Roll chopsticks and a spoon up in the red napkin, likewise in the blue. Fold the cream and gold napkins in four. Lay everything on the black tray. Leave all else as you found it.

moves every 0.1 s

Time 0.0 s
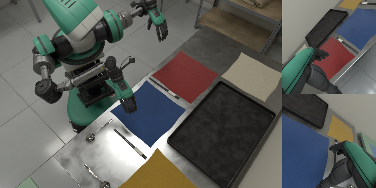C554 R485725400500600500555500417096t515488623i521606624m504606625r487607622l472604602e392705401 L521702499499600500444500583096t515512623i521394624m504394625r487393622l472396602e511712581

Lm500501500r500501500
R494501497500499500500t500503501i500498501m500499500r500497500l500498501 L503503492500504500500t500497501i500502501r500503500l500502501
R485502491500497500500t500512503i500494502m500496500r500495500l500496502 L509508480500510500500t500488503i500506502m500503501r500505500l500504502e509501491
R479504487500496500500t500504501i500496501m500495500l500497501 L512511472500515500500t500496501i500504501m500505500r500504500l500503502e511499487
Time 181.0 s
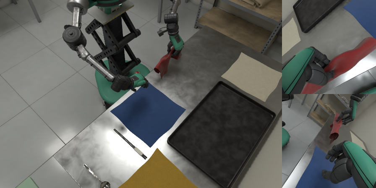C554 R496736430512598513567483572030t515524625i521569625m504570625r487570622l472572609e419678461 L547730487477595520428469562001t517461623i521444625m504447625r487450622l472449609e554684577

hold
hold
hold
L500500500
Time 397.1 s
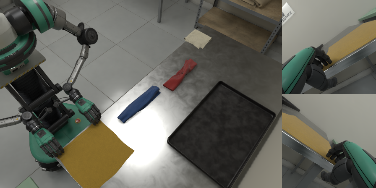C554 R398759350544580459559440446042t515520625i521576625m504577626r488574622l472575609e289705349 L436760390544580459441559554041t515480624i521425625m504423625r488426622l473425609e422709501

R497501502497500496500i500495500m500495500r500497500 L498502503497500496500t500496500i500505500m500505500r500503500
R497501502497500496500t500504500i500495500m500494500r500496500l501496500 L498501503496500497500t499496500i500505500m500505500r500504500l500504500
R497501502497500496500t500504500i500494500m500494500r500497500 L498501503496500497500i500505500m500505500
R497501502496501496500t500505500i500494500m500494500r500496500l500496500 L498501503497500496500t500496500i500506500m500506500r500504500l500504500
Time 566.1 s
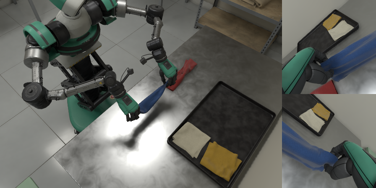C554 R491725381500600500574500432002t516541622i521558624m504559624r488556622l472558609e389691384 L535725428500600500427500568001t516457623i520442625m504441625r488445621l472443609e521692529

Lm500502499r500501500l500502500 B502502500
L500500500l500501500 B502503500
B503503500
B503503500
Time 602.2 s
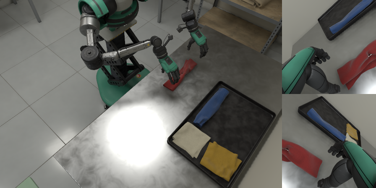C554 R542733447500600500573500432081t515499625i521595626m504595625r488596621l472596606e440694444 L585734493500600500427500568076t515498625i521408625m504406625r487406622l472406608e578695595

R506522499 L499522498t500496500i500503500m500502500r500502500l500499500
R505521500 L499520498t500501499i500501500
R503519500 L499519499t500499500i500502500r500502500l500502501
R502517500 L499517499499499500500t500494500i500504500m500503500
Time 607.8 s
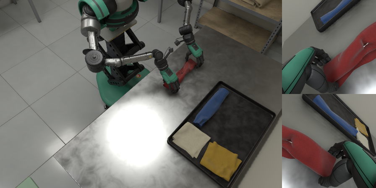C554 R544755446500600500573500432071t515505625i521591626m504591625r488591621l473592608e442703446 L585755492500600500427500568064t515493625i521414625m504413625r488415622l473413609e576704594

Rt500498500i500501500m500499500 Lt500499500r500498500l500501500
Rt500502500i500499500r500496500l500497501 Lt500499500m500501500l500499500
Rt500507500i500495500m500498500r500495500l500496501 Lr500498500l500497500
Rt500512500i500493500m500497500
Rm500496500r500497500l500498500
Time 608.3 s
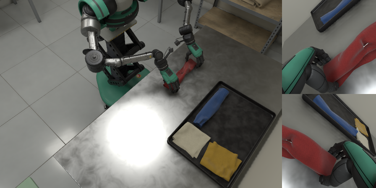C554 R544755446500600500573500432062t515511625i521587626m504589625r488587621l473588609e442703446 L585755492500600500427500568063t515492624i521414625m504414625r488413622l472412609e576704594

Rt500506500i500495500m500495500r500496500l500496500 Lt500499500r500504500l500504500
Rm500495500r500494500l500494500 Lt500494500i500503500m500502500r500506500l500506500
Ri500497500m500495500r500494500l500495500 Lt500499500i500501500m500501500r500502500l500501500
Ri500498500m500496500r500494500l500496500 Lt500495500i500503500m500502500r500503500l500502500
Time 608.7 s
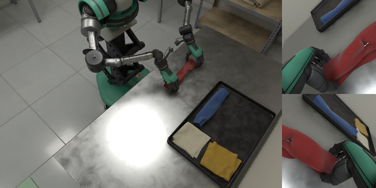C554 R544755446500600500573500432052t515516625i521583626m504584625r488581621l473582609e442703446 L585755492500600500427500568059t515489625i521416625m504415625r488418622l472417610e576704594

Rr500497500 Lt500499500m500503500r500499500l500499500
Rt500497500i500501500m500501500r500501500l500502500 Lt500496500m500501500r500503500l500503500
Rt500493500i500503500m500503500r500506500l500504500 Lt500491499i500505500m500503500r500504500l500504500
Rt500492500i500504500m500504500r500508500l500505500 Lt501489499i500506500
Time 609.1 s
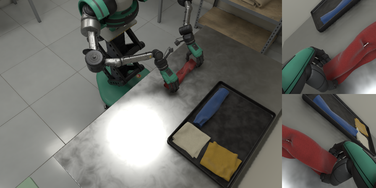C554 R544755446500600500573500432054t515514625i521583626m504583625r488580621l473582609e442703446 L585755492500600500427500568051t515484624i521419625m504417625r488420622l472419610e576704594

Lt500493500m500503500r500504500l500503499
Rl500503500 Li500503500m500504500r500505500l500504500
Rt500501500i500501500r500497500l500499500
Rt500507500i500498500m500498500r500495500l500497500 Lt500503500i500500499m500501500r499500500l501500500
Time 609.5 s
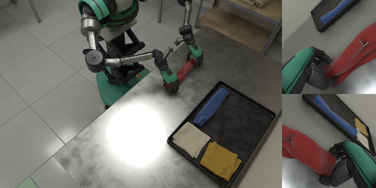C554 R544755446500600500573500432062t515509625i521586626m504585625r488585621l472586610e442703446 L585755492500600500427500568040t515478624i521424625m504422625r488426622l472424610e576704594

Rt500512499i500496500m500497500 Lt500506500i500497500m500499500r500495500l500496500
Rt501513498i500494499m500496499l500498500 Lt500508500m500498500r500494500l500494500
Ri500494499m500495499r500496500l500496500
Rt500504500m500495500r500494500l500494500 Lt500503500i500499500
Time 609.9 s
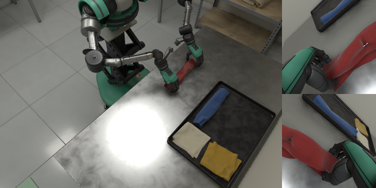C554 R544755446500600500573500432043t516522623i521580625m504581625r488580621l472581610e442703446 L585755492500600500427500568049t515485624i521421625m504420625r487420622l472418610e576704594

Ri500497500 Lt500499500i500501500m500502500r500501500l500502500
Rt499497501i500500501m500499501r500499500l500500499 Li500501500m500501500l500499500
Rt499492500i500502500m500502500r500504500l500504500 Lt500494500i500503500r500506500l500505500
Rt500491500i500503500m500503500r500505500l500506500 Lt500489499i500505500m500502500l500506500
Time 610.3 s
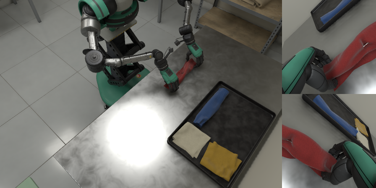C554 R544755446500600500573500432043t515520624i521578625m504578625r488577621l472579609e442703446 L585755492500600500427500568046t515483624i521422625m504421625r487422622l472419610e576704594

Rt500493500r500504500 Lt500489498i500505499m500503499r500505500
Lt500494499m500503499r500504500l500504500
Rt500502500i500499500r500497500l500496500 Li500502500m500502500
Rt500508500i500497500m500498500r500494500l500494500 Lt500502501i500500501r500500499l500501500
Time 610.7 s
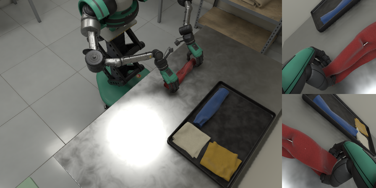C554 R544755446500600500573500432051t515514624i521580625m504580625r488580621l472582609e442703446 L585755492500600500427500568034t515474623i521427625m504425625r487429622l472426610e576704594

Rt501512499i500494500m500497500 Lt500506501i500499501r500497500l500497500
Rt501512499i500494500m500496500l500497500 Lt500507501i500498500r500495500l500496500
Rt500507499m500496499r500497500l500497500
Rt500502500m500497500r500496500l500496500
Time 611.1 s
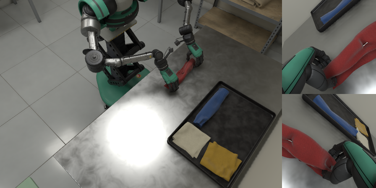C554 R544755446500600500573500432033t516527623i521574625m504576625r488574621l472576609e442703446 L585755492500600500427500568041t515481624i521425625m504425625r487424622l472423610e576704594

Ri500498500m500498500 Lt500498500i500501500r500504500l500503500
Rt500497501i500499500r499500500l501500500 Lt500493499i500504500m500501500r500507500l500506500
Rt499493501i500502500m500501500r500504500l500504500 Lt501488498i500506499m500502499
Rt499492501r500505500l500505500 Lt501488498i500506499m500503499
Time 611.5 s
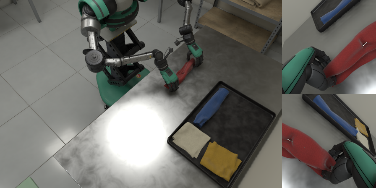C554 R544755446500600500573500432035t515524624i521574625m504575625r487573621l473575609e442703446 L585755492500600500427500568033t515475624i521428625m504426625r487430622l472428610e576704594

Lt500494499m500503500r500502500l500502500
Lt500499500i500501500r500502500l500503500
Rt500502500r500497500l500497500 Lt500502501r500503500
Rt501507499i500497500m500499500r500494500l500494500 Lt500502501m500501500l500502500
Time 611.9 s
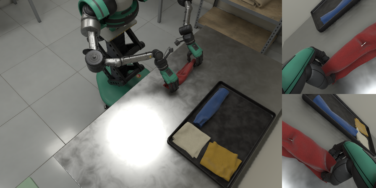C554 R544755446500600500573500432041t515519624i521575625m504576625r487576621l472578609e442703446 L585755492500600500427500568025t516470623i521431625m504429625r487433622l472431610e576704594

Rt501512498i500495499m500498499 Lr500502500l500502500
Rt501513497i500494499m500497499 Lt500502500
Rt501510498i500495499m500497499r500498500l500498500 Lt500498500i500502500m500501500
Ri500496500m500497500r500498500l500498500 Lt500495499i500503500m500502500
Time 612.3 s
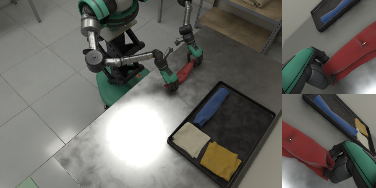C554 R544755446500600500573500432024t516532622i521570624m504573624r487570621l472572609e442703446 L585755492500600500427500568026t515472624i521431625m504430625r487435622l472432610e576704594

Rt500504500i500496500m500497501r500498500l500498500 Lt500492498i500505499m500503499
Rt500503500i500496500r500498500l500498500 Lt501491498i500505499m500503500r500501500l501502500
Rt500504500i500496500m500497500r500497500l500497500 Li500505499m500503500r500502500
Rt500504499i500496499m500496499r500496500l500496500 Lt501494499
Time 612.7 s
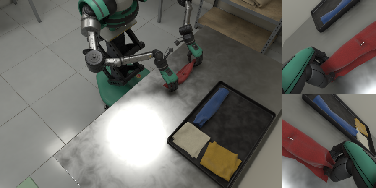C554 R544755446500600500573500432016t516536622i521566625m504570625r487567621l472569609e442703446 L585755492500600500427500568016t516465622i521435624m504433625r488435622l473434610e576704594

Rt500504499i500496499m500496499r500496500l500496500 Li500505500m500503500r500502500l500502500
Rt500503499 Lt500494498i500505499r500502500
Ri500498500m500498500r500498500l500498500 Li500506499m500503499r500502500l500502500
R500500500t500502500i500498500 Lt500494498m500503499r500502500l500502500
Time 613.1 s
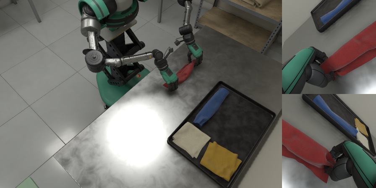C554 R544755446500600500573500432009t516540621i521562624m504566624r488563621l472565609e442703446 L585755492500600500427500568011t516462622i521437624m504435625r488438622l473436610e576703594

Rm500498500r500499500l500498500 Li500504499
Rt500502500i500498500r500499500 Lt500497500r500501500
Rt500503500i500498500m500498500r500498500l500498500 Li500503499r500501500
Rt500503499i500497499m500498500r500498500 Lm500501500r500501500l500501500
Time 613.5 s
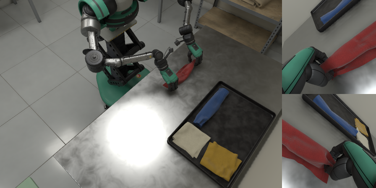C554 R544755446500600500573500432007t516541622i521561624m504564624r488562621l472563609e442703446 L585755492500600500427500568007t516460622i521439624m504437624r488439622l473438610e576704594

Rt500503499m500498500r500498500l501498500 Lt500496499i500504499r500502500
Rt500503499i500497499m500498500r500498500 Lm500501500l500501500
Lm500501500l500501500
hold
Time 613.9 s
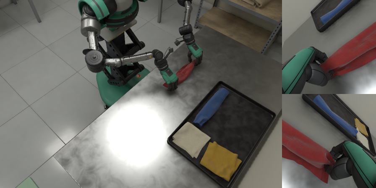C554 R544755446500600500573500432005t516542621i521560624m504562624r488559621l473561609e442703446 L585755492500600500427500568005t516459622i521440624m504438624r488441622l472439610e576704594

Rt500503499i500497500 Lm500501500l500501500
Rm500498500l500499500 Lm500501500
Lr500501500
Rt500504499i500497499r500499500 Lt500496499i499504500m500501500
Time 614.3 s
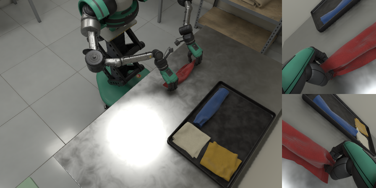C554 R544755446500600500573500432004t516542621i521560624m504562625r488559621l473561609e442703446 L585755492500600500427500568005t516460622i521440624m504439624r488442622l472440610e576704594

Ri500496499m500498499l500499500
Rr500499500 Lm500501500l500501500
Rt500504499r500499500 Lt501495499i500505499m500502500r500501500l500502500
hold
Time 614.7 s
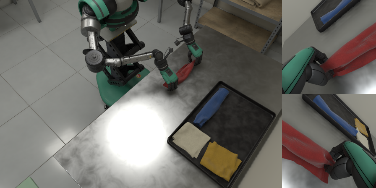C554 R544755446500600500573500432003t516542622i521559624m504561624r488558621l473560609e442703446 L585755492500600500427500568004t515459622i521441625m504440624r488443622l472441610e576704594

Rt500505499 Li500505498r500502500
R500501500m500498500l500499500 Lt501494498i500506498m500503499l500501500
Rr500499500
Rt500505498i499495499m500497499l500499500
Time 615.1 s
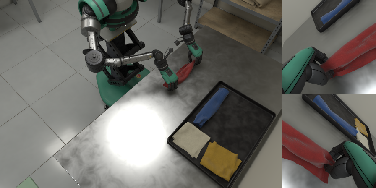C554 R544755446500600500573500432003t516542622i521559625m504561625r488557621l473559609e442703446 L585755492500600500427500568003t516459622i521441625m504441624r488444622l472442610e576703594

Rr500499500l500499500
Rt500506498
hold
hold
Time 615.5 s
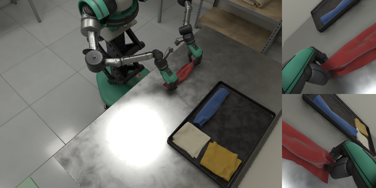C554 R544755446500600500573500432003t516542622i520559625m504561625r488556621l473558609e442703446 L585755492500600500427500568003t516459622i521441625m504441624r488444622l472442610e576703594

R500500500r500499500
R500499500 L500499500
R500498500m500497499 L500497500
R500497500 L500496500l500501500
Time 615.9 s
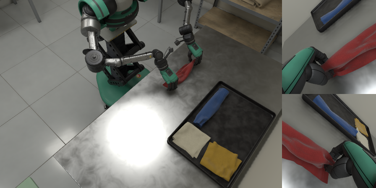C554 R544754446500600500573500432002t516542622i520559625m504561625r488555621l473558609e442703446 L585754492500600500427500568002t516459622i521442625m504441624r488444622l472442610e576703594

R500496500 L500496500
R500495500l500499500 L500495500r500501500
R499494500 L500494500
R499493500 L500493500
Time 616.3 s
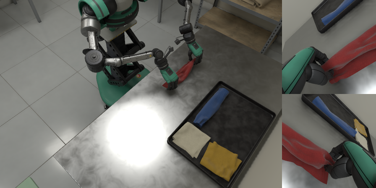C554 R544752446500600500573500432002t516542622i520559625m504560624r488555621l473557609e441702446 L585752492500600500427500568001t516458622i521442625m504442624r488445622l472443610e577703594

R500492501 L500492501
R500491501 L500491501
R499490501 L500490500
R499488500 L500489500
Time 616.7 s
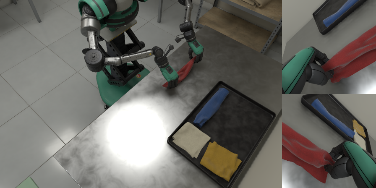C554 R544749447500600500573500432002t516542622i520559625m504560624r488555621l473557609e441701446 L585749492500600500426500568001t516458622i521442625m504442624r488445622l472443610e577702594

R499487500 L499488500
R500488501 L499488500
R500492501 L500492500
R500497501 L500497500
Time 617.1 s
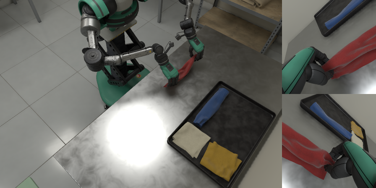C554 R544744447500600500573500432002t516542622i520559625m504560624r488555621l473557609e441699445 L585744492500600500427500568001t516458622i521442625m504442624r488445622l472443610e577700594

hold
hold
R502494498 L502494498
R504489496 L505489496
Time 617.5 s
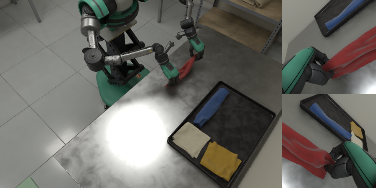C554 R545743446500600500573500432002t516542622i520559625m504560624r488555621l473557609e442699445 L585743491500600500426500568001t516458622i521442625m504442624r488445622l472443610e577700594

R506486495 L506487495
R506487494 L506487494
R505487494 L506486494
R505487495 L506487495e501492494
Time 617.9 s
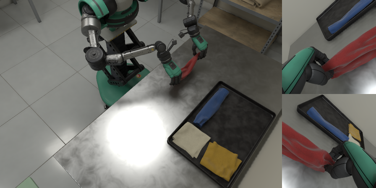C554 R547737444500600500573500432002t516542622i520559625m504560624r488555621l473557609e444697445 L588737489500600500426500568001t516458622i521442625m504442624r488445622l472443610e578698591

R505486496 L506487495
R506486495 L506487495
R505487495 L506487494
R505487495e505491499 L505487494
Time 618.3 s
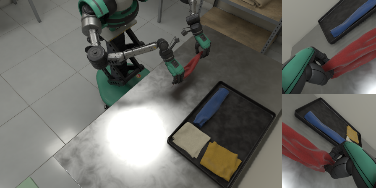C554 R550732442500600500573500432002t516542622i520559625m504560624r488555621l473557609e447695445 L591732486500600500426500568001t516458622i521442625m504442624r488445622l472443610e578695588

R506487495 L505487495
R506487495 L506486495
R505486495 L506486495
R505486495 L506487494
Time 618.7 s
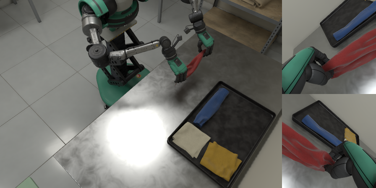C554 R552726439500600500573500432002t516542622i520559625m504560624r488555621l473557609e449692445 L593726484500600500426500568001t516458622i521442625m504442624r488445622l472443610e578693586

R505487495 L506487494
R505488495 L505488495
R503492497 L503492497
hold
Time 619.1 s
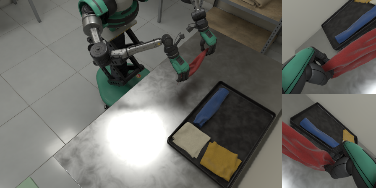C554 R554722438500600500573500432002t516542622i520559625m504560624r488555621l473557609e452690446 L595722482500600500426500568001t516458622i521442625m504442624r488445622l472443610e578691583

hold
hold
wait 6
B501500500
hold
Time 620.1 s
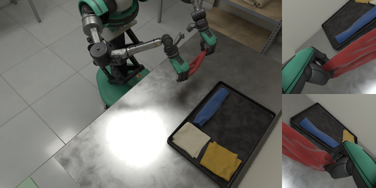C554 R554722438500600500573500432002t516542622i520559625m504560624r488555621l473557609e452690446 L595722482500600500426500568001t516458622i521442625m504442624r488445622l472443610e578691583

B502499500
B502499500
B503499500
B503499500
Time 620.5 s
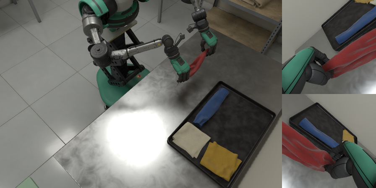C554 R554722436500600500573500432002t516542622i520559625m504560624r488555621l473557609e452690445 L596722481500600500426500568001t516458622i521442625m504442624r488445622l472443610e578691582

B503499500
B503499500
B504499500
B504499500
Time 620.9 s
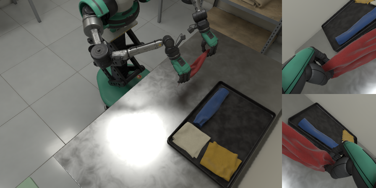C554 R555722435500600500573500432002t516542622i520559625m504560624r488555621l473557609e453690443 L597722480500600500426500568001t516458622i521442625m504442624r488445622l472443610e579691581

B504499500
B504498500
B505498500
B505499500
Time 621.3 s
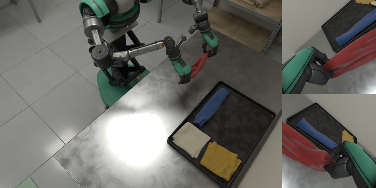C554 R556722433500600500573500432002t516542622i520559625m504560624r488555621l473557609e454690442 L598722478500600500426500568001t516458622i521442625m504442624r488445622l472443610e580691579

B505499500
B505498500
B505498500
B505498500
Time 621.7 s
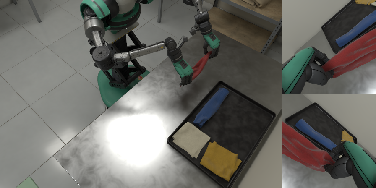C554 R557722431500600500573500432002t516542622i520559625m504560624r488555621l473557609e455690440 L599722476500600500426500568001t516458622i521442625m504442624r488445622l472443610e581691577

B505498500
B505499500
B505499500
B505498500
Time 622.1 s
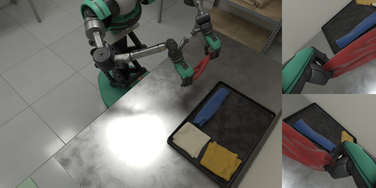C554 R559722429500600500573500432002t516542622i520559625m504560624r488555621l473557609e456690438 L600722474500600500426500568001t516458622i521442625m504442624r488445622l472443610e582691575

B505498501
B505499500
B505499500
B505498500
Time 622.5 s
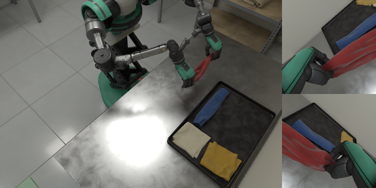C554 R560722428500600500573500432002t516542622i520559625m504560624r488555621l473557609e457690436 L601722472500600500426500568001t516458622i521442625m504442624r488445622l472443610e583691573

B504498500
B504499500
B504499500
B504499500
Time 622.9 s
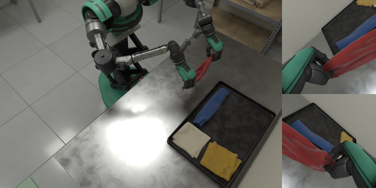C554 R561722426500600500573500432002t516542622i520559625m504560624r488555621l473557609e458690434 L602722471500600500426500568001t516458622i521442625m504442624r488445622l472443610e584691571

B503499500
B503499500
B503499500
B503499500
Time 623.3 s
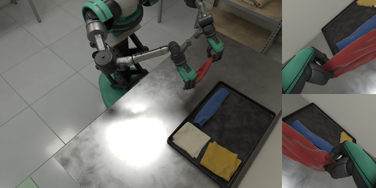C554 R561722425500600500573500432002t516542622i520559625m504560624r488555621l473557609e459690433 L603722469500600500426500568001t516458622i521442625m504442624r488445622l472443610e585691570

hold
B501499500
B501500500
hold
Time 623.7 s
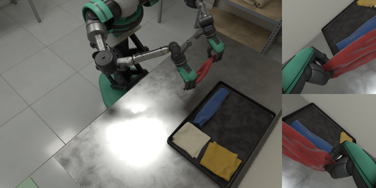C554 R562722424500600500573500432002t516542622i520559625m504560624r488555621l473557609e459690432 L603722469500600500426500568001t516458622i521442625m504442624r488445622l472443610e585691570

hold
hold
B501499500
hold
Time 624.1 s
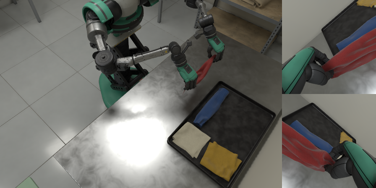C554 R562722424500600500573500432002t516542622i520559625m504560624r488555621l473557609e459690432 L603722469500600500426500568001t516458622i521442625m504442624r488445622l472443610e585691569

B501499500
B502500500
hold
B502500500
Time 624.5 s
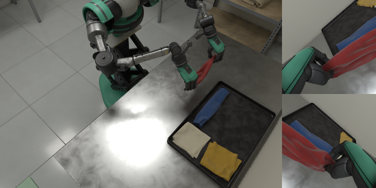C554 R562722423500600500573500432002t516542622i520559625m504560624r488555621l473557609e460690432 L604722468500600500426500568001t516458622i521442625m504442624r488445622l472443610e586691569

B503499500
B503499500
R500500499 B503499500
B503498500
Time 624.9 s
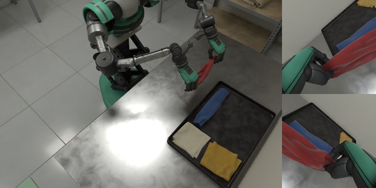C554 R563722422500600500573500432002t516542622i520559625m504560624r488555621l473557609e460690430 L604722467500600500426500568001t516458622i521442625m504442624r488445622l472443610e587691568

B504498500
B504499500
B505499500
B505499501
